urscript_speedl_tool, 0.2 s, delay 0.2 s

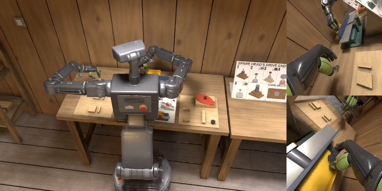R -54 1359 1587, 6 100 0, -100 6 0, 25, tips 14 26 124, 24 66 126, 7 66 125, -10 40 59, -21 40 54. L -412 1334 1505, 23 97 12, -86 26 -43, 24, tips 15 -27 124, 21 -66 126, 5 -66 125, -13 -67 121, -27 -68 110. Base. Camera 1501, -2 72 70, 100 3 0

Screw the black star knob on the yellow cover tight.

speedl(in_tool([0.003, 0.003, 0.000, 0.02, 0.08, 1.46]), a=5) # right
rq_move(227) # right
set_thumb([0.000, 0.000, 0.000]) # right
set_index([0.000, 0.000, 0.000]) # right
set_middle([0.000, 0.000, 0.000]) # right
set_ring([0.000, 0.003, -0.006]) # right
set_little([-0.002, 0.004, -0.009]) # right
speedl(in_tool([0.000, 0.000, 0.000, 0.00, 0.00, 0.00]), a=5) # left
rq_move(190) # left
set_thumb([0.000, 0.000, 0.000]) # left
set_index([0.000, 0.000, 0.000]) # left
set_middle([0.000, 0.000, 0.000]) # left
set_ring([0.000, 0.000, 0.000]) # left
set_little([0.000, 0.000, 0.000]) # left
set_base([0.000, 0.000, 0.00])
